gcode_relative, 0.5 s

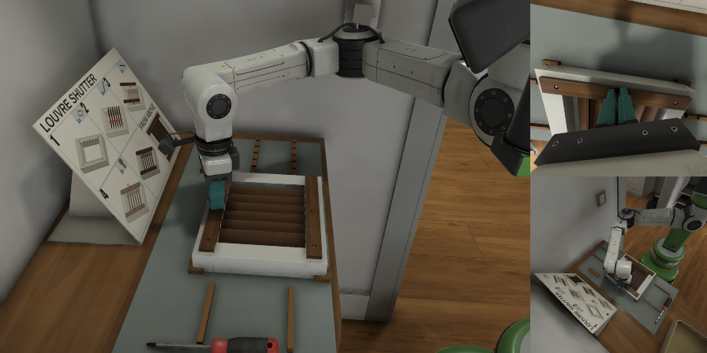R 780 -164 72, 0 0 -100, 25 -97 0, 8. Base. Camera 706 558 617, -3 -83 -56, -100 2 2

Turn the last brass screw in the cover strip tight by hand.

G91 G1 X0.2 Y0.0 Z0.0 A0.0 B0.0 C-11.8 S0.0
